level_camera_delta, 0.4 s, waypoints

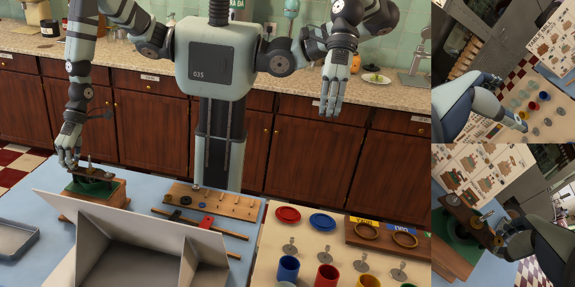R -372 614 900, -1 100 1, -27 1 -96, 18, tips 11 25 104, 20 55 105, 4 55 105, -9 36 47. L 259 330 762, 0 100 0, 25 0 97, 81, tips 13 10 103, 18 -89 104, 3 -89 105, -11 -90 102. Base. Camera 776, 3 51 86, 100 -6 0

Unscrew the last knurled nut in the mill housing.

R502500499500406498486t503514496i499492498m501493497r500499500 L500500500500500500500 B499499500
